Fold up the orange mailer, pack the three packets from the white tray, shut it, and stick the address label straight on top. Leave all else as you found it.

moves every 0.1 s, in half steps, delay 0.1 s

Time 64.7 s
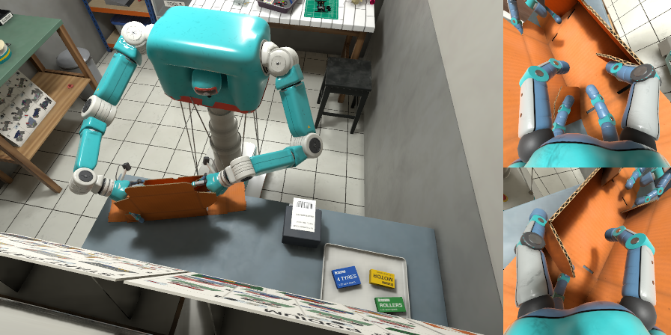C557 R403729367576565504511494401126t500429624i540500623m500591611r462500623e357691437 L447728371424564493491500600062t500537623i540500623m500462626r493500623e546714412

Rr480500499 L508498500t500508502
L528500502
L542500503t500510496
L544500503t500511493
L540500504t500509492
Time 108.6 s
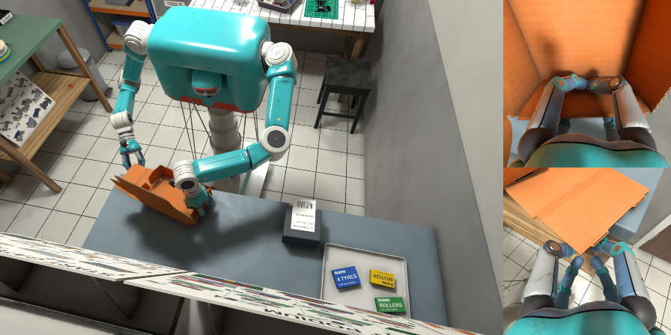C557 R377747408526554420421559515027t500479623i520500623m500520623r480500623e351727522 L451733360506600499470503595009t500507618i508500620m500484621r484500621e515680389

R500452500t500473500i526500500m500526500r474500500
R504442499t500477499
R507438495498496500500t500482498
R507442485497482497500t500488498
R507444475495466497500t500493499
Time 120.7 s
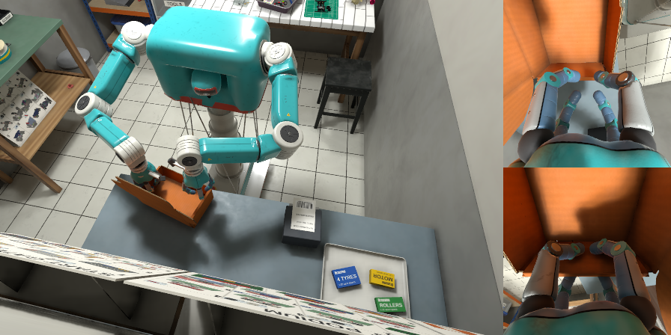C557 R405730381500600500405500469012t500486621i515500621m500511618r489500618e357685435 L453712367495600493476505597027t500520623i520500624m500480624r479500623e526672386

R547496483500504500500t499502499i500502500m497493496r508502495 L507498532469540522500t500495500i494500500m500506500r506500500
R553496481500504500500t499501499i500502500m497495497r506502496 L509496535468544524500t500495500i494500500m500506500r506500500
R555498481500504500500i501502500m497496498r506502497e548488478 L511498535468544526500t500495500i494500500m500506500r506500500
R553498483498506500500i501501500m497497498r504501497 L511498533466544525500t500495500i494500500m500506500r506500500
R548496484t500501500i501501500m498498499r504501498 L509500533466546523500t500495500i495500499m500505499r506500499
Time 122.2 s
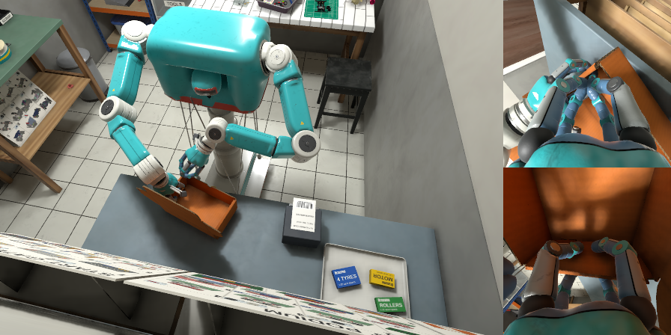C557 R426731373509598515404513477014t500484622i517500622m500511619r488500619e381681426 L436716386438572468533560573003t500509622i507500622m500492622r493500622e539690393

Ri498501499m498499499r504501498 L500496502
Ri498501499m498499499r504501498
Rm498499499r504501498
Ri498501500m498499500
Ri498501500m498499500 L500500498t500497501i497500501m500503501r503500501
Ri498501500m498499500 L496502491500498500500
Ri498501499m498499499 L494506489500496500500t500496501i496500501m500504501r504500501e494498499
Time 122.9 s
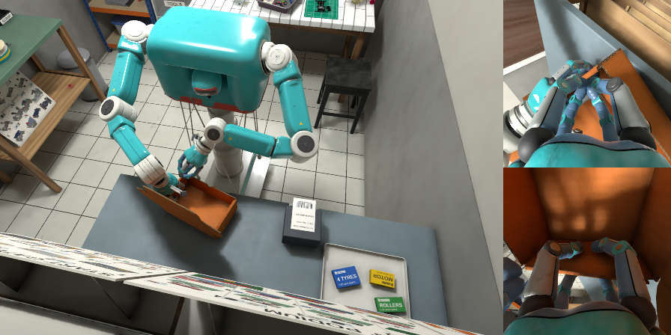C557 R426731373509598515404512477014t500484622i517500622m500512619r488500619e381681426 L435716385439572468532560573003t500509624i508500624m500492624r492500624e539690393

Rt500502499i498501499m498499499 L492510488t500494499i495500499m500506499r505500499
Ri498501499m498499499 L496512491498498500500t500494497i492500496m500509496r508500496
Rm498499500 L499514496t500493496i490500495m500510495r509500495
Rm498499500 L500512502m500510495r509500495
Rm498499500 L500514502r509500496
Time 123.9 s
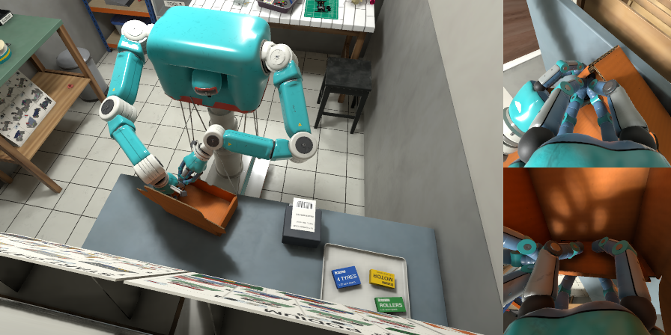C557 R426731373509598515404512476013t500485622i517500622m500511618r488500619e381681426 L434722382439571466530561573000t500506624i505500624m500493625r494500625e538693395

Rt500504498i493501497m498496498 Lt500467469i457500449m500544448r543500448
Rm498496498r507500496
Rm498496498 L498522500
Rm498496498 Li458500450r542500449
Rt500512494i481500490m497486492r517500489
Rt500523485i468500476m498474479r529500476
Rt500527479i463500467m498469470r534500466
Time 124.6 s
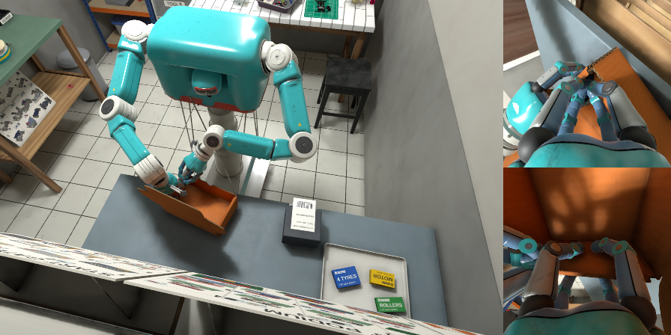C557 R426731373509598515404512476010t500487622i516500622m500510618r488500619e381681426 L434722383439572467531560574000t500504622i505500624m500495624r495500624e538693395

Rm498469470 Lt500470471
Rt500527477i462500465m500469472r533500470
hold
hold
Rt500524481i465500469m500472476r531500474 L498510502498498500500t500474476i462500458m500539457r539500457
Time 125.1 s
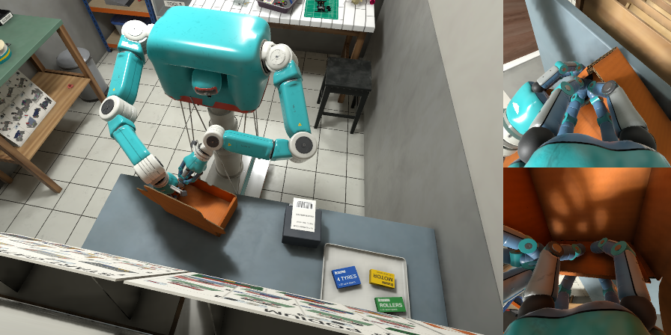C557 R426731373509599515404512476009t500488621i516500621m500510618r488500619e381681426 L434722383439572467531560574000t500504622i505500624m500495624r495500624e538693394

Rt500512492i479500486m500485491r517500490 L499496504498494500500t500495492i482500482m500518482r518500482
R502496498500500498500t500495501i499500499m500505503r497500502 L502480509498494502500t500522500i512500497m500488497r488500497
Rt500489502i508500502m500513505r488500504 L512466513500494502500t500532502i536500500m500464500r464500500
Rt500488502i510500502m500516505r486500504 L532460515t500529503i536500502
R500498502t500490502i510500502m500515504r486500504 L552464517500496500500t500522501m500472502
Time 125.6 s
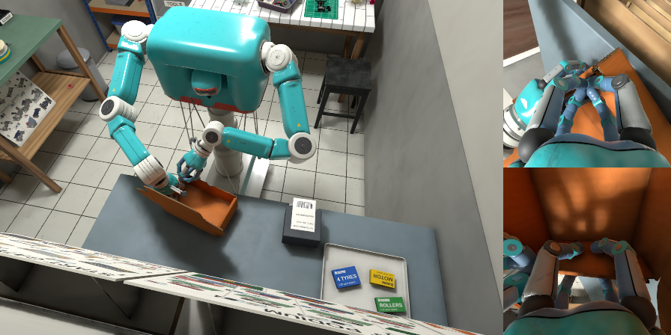C557 R426731373509598515404513476022t500481622i519500622m500516621r483500621e381681426 L436717384441572464528560575034t500526623i521500622m500478623r479500623e540691394

R500498502495498503500t500497501i505500501m500506502r494500502 L569470511503492497500t500513500e556476504
R500496502490496506500i501500500m500501500r499500500 L577474502508488493500t500506499e560466505
R499496504486492509500i499500500m500498500r502500500 L575480483517478489500t500502500e547462502
R501496504484492509500 L569484466526468483500
R502496502484492507500i499500500m500499500 L565484453531462478500
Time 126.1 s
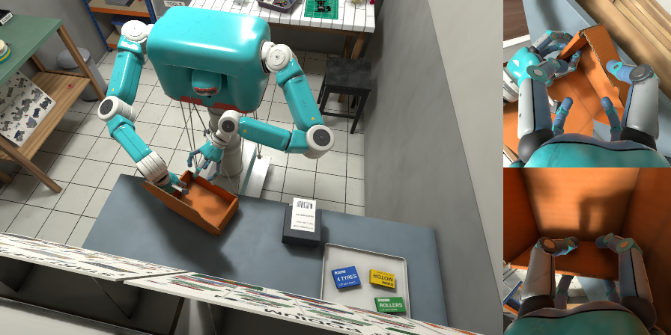C557 R426730373503600506405505471035t500476624i525500623m500525624r475500624e378682426 L457711382454581465518548586070t500542623i542500623m500458623r459500624e553682395

R502496502486494507500 L565486446536458475500
L565486444536458475500
L563486444536458475500
L563488446536458475500
R500498500500498500500 L561488446534458475500
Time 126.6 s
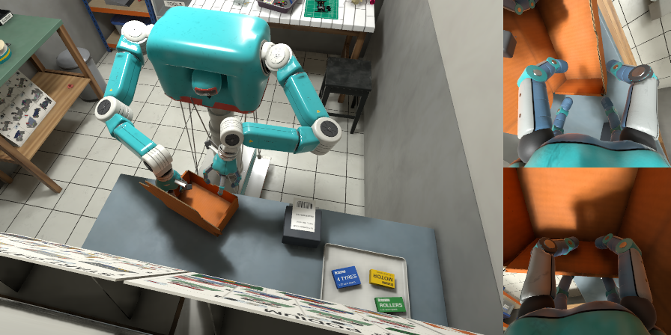C557 R426730373500600500405500468035t500476624i524500623m500524624r476500624e377682427 L474709368483597481491517598070t500542623i542500623m500458623r459500624e552673392

L553490452529464480500
R502496502 L541492464522472484500e488472491
L524494483512484490500e493476494
hold
L502498500
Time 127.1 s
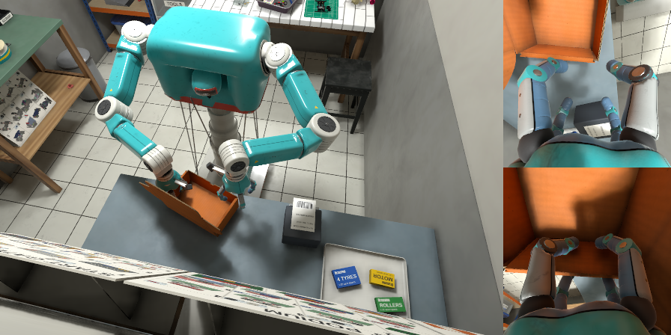C557 R426730373500600500406500467035t500476624i524500623m500524624r476500624e377682427 L486707359500600500467500594070t500542623i542500623m500458623r459500624e550667390

hold
R500496502t500498500i503500500m500502500r497500500 L500498502
R501480504500504500500
R502462509500508500500
R503448515500508500500i501500500
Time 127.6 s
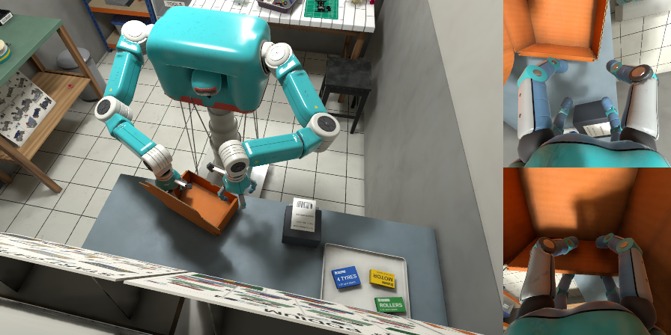C557 R426728374500600500405500469038t500474624i526500623m500526624r474500624e376681426 L486707359500600500467500595070t500542623i542500623m500458623r459500624e550667390

R504440521500508500500e485474495
R500436529500508500500e472462496
R496438538500506500500e464454498
R493450541e463456502
R492462539e467462503
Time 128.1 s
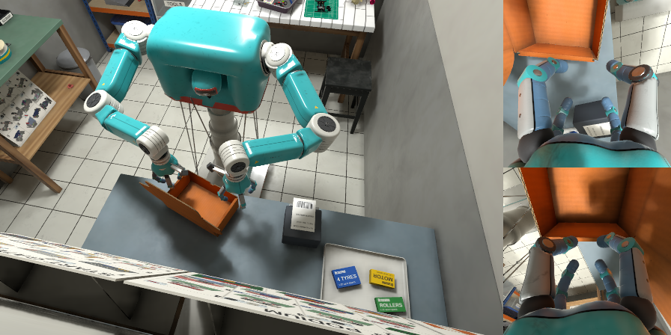C557 R426712381500600499403500475039t500474624i527500623m500526624r473500624e369670426 L486707359500600500468500595070t500542623i542500623m500458623r459500624e550667390

R495478525e481478502
hold
hold
hold
hold
hold
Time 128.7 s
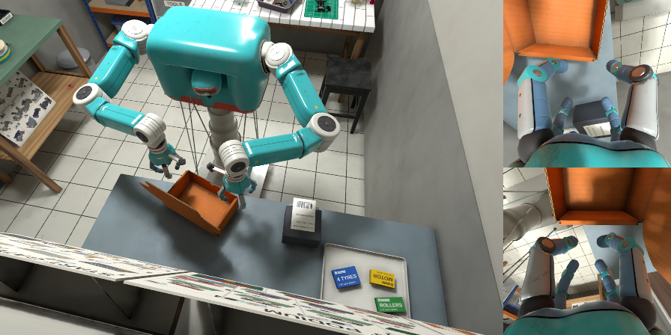C557 R425709385500600500403500475039t500474624i527500623m500526624r473500624e366668426 L486707359500600500468500595070t500542623i542500623m500458623r459500624e550667390

B500500503
B500500509
B500500518
B500501525
R502496502 B500501531
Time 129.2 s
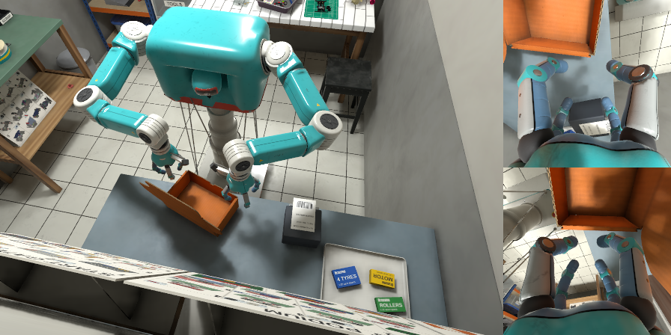C557 R429709384500600500404500471039t500474624i527500623m500526624r473500624e369668422 L491707360500600500463500593070t500542623i542500623m500458623r459500624e554667395

L502498500 B500503537
R502498500 B500504542
B500506547
B500507552
B500509557
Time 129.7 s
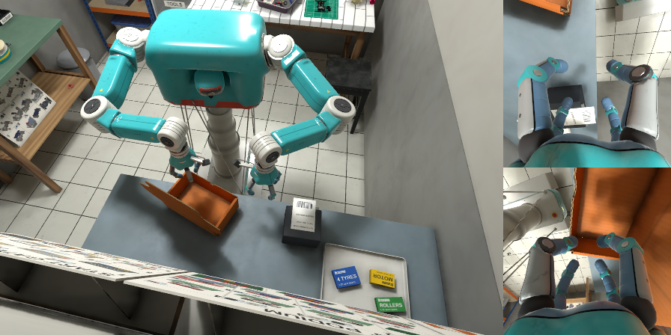C557 R446709380500600500411500455039t500474624i527500623m500526624r473500624e380668408 L511707368500600500448500585070t500542623i542500623m500458623r459500624e567667412

R502496500 L502498502 B500511561
B501514565
B501516568
B501519569
L500496500 B502521575
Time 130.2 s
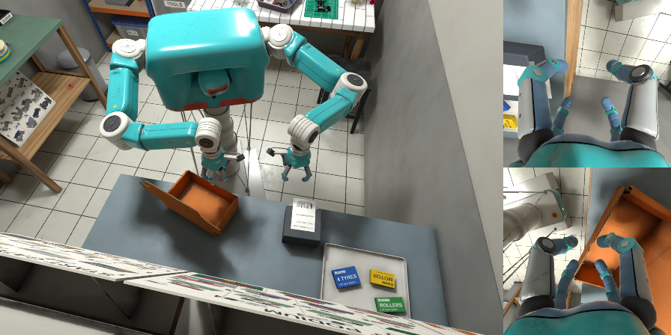C557 R472708381500600500425500434039t500474624i527500623m500526624r473500624e402667391 L538707385500600500428500570070t500542623i542500623m500458623r459500624e581668442

R502498502 B503524579
B504527578
L500498502 B505530572
B505534565
L500498500 B505537562
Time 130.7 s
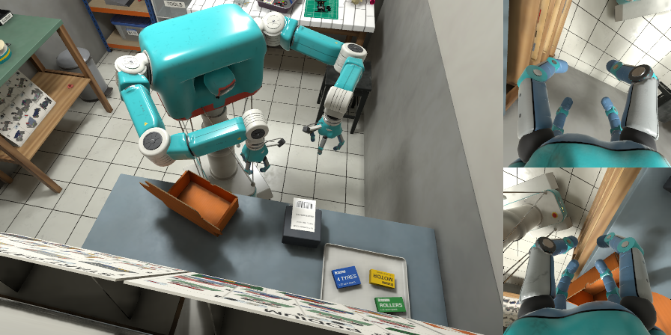C557 R506708390500600500451500413039t500474624i527500623m500526624r473500624e436668375 L567707416500600500409500542070t500542623i542500623m500458623r459500624e588667484

B504539562
B504542558
B503545555
B503548553
B503551550
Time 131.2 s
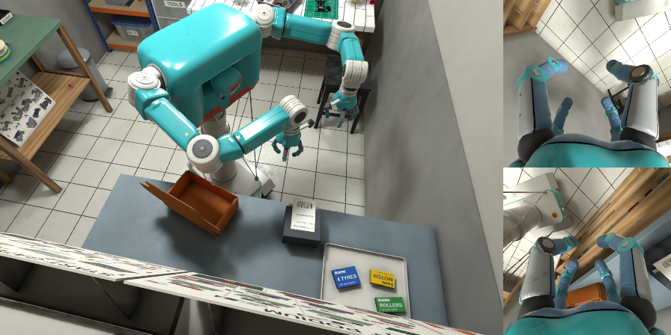C557 R533708405500600500480500402039t500474624i527500623m500526624r473500624e471668371 L584707449500600500401500512070t500542623i542500623m500458623r459500624e584667520

B502554546
B502556543
B501559538
B501561533
B500564528
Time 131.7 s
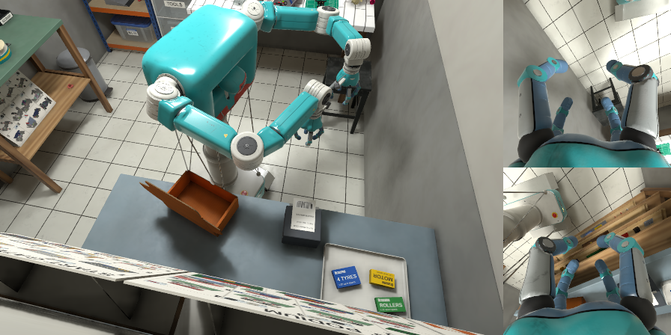C557 R552708423500600500504500400039t500474624i527500623m500526624r473500624e499668374 L590707477500600500401500488070t500542623i542500623m500458623r459500624e573667546

B500566522
B499568516
B499569510
L498496498 B498570507
B497572500
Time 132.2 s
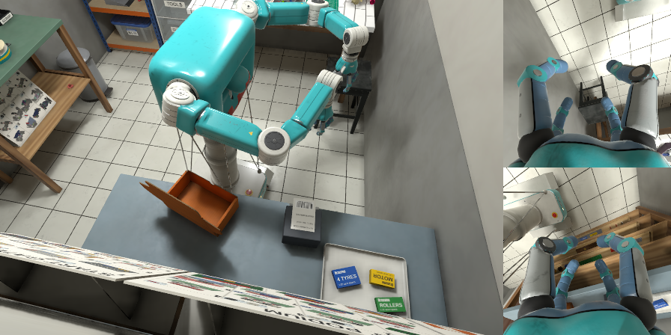C557 R561708433500600500517500401039t500474624i527500623m500526624r473500624e515668378 L592707492500600500403500475070t500542623i542500623m500458623r459500624e565667558

R498498500500502500500 B497573494
hold
R497496503 B501573495
L498498500 B512573493
B525573484
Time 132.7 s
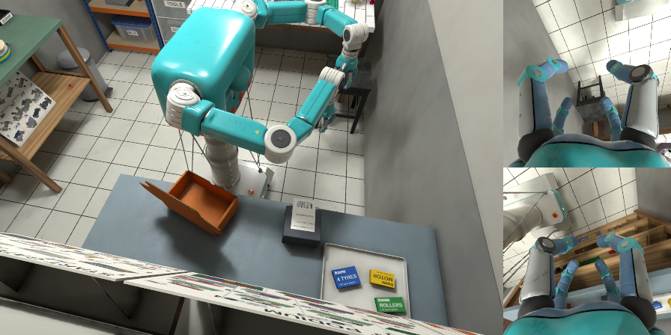C557 R564708435500600500519500402039t500474624i527500623m500526624r473500624e521668378 L594707494501600500404501473070t500542623i542500623m500458623r459500624e567667559

B536572481
B546571480
B552570478
B555569478
B555568478
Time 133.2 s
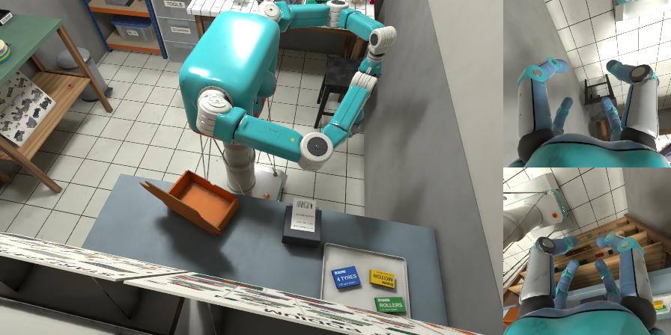C557 R592709426500600500519500402039t500474624i527500623m500526624r473500624e549668370 L622707486500600500404500472070t500542623i542500623m500458623r459500624e593667551

B552567478
B545566478
B536566477
B524565477
B511565476
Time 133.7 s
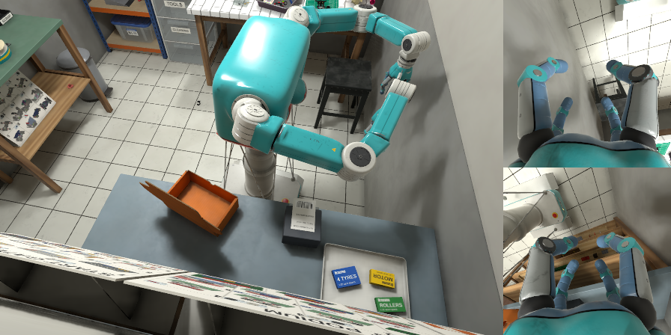C557 R616709419500600500520500402039t500474624i527500623m500526624r473500624e572668363 L645708479500600500404500472070t500542623i542500623m500458623r459500624e615667544

R494494501 L494494501 B501565474
B497565469
B494563485
B493561500
B494560489
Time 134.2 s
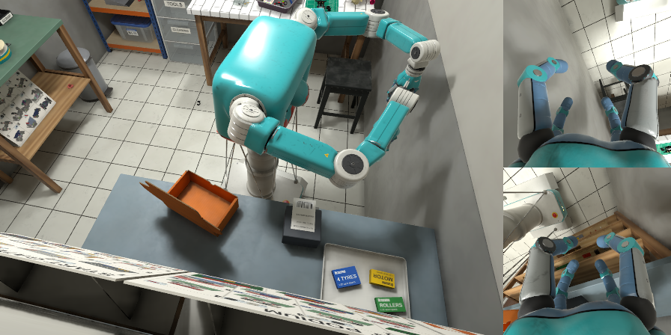C557 R612709411500600500511500401039t500474624i527500623m500526624r473500624e564668358 L646708468500600500402500480070t500542623i542500623m500458623r459500624e623667535

B494560476
B494559468
B493557473
B493555471
B493553469
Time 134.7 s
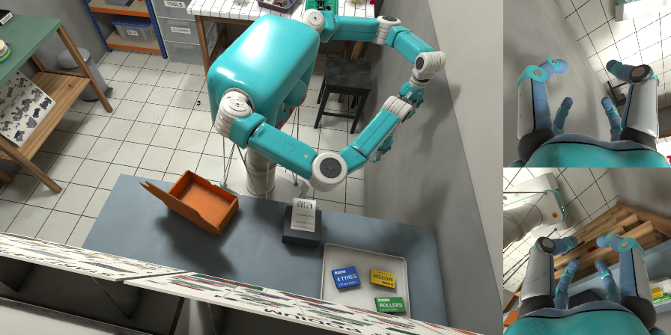C557 R601708397500600500494500400039t500474624i527500623m500526624r473500624e545668353 L644707448500600500400500497070t500542623i542500623m500458623r459500624e633667518

B494550466
R500498500 L500498500 B494548460
B495546448
B495544449
L500498502 B495541445
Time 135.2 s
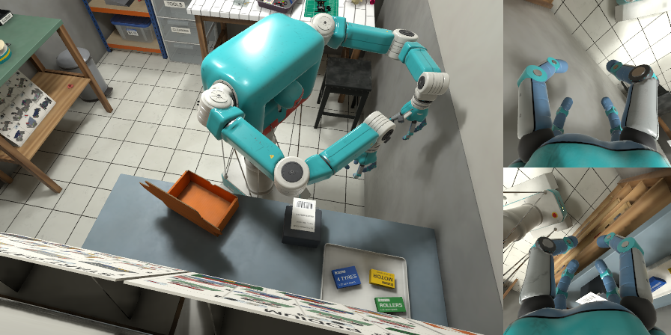C557 R584708382500600500472500404039t500474624i527500623m500526624r473500624e519668352 L637707421500600500402500519070t500542623i542500623m500458623r459500624e642667493

R500498502 B495538440
B495535440
B496532437
R500496502 L500498500 B497528436
B498526428
